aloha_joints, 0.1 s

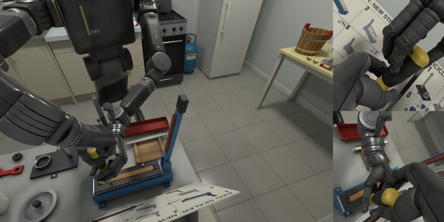R joints 86 30 -92 54 115 -83 -87, 554 -208 251, 6 -18 -98, -32 93 -19, 24, tips 15 26 124, 23 65 125, 6 64 125, -10 41 57, -22 41 52. L joints 47 -7 -83 54 131 36 8, 563 -232 190, 40 -90 -17, -92 -40 0, 8, tips 15 -35 125, 24 -58 125, 7 -58 125, -10 -40 66, -22 -39 60. Torso joints 392. Base. Camera 877 -176 659, -63 38 -68, 52 85 -1
[0.829, -0.130, -1.444, 0.949, 2.293, 0.620, 0.136, 0.09, 0.015, -0.035, 0.125, 0.024, -0.058, 0.125, 0.007, -0.058, 0.125, -0.010, -0.040, 0.066, -0.022, -0.039, 0.060, 1.502, 0.519, -1.604, 0.943, 2.011, -1.447, -1.527, 0.25, 0.015, 0.026, 0.124, 0.023, 0.065, 0.125, 0.006, 0.064, 0.125, -0.010, 0.041, 0.057, -0.022, 0.041, 0.052, 0.392, 0.000, 0.000, 0.000]

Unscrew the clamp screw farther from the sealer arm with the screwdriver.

[0.830, -0.128, -1.444, 0.956, 2.299, 0.621, 0.129, 0.08, 0.015, -0.035, 0.125, 0.024, -0.058, 0.125, 0.007, -0.058, 0.125, -0.010, -0.040, 0.066, -0.021, -0.039, 0.060, 1.517, 0.361, -1.646, 0.718, 1.990, -1.708, -2.080, 0.10, 0.015, 0.040, 0.121, 0.022, 0.057, 0.124, 0.006, 0.059, 0.123, -0.010, 0.042, 0.056, -0.021, 0.041, 0.051, 0.390, 0.000, 0.000, 0.000]
